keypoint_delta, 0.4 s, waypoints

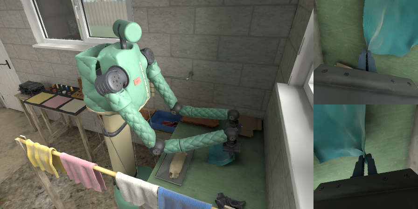R 474 1068 951, 17 98 -7, 91 -19 -37, 10. L 564 1068 1165, 17 98 -7, -91 19 37, 3. Base. Camera 1974, -3 53 85, 100 6 0

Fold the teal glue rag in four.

R514507493503500501495502504 L515508494494502503502500500 B500500500
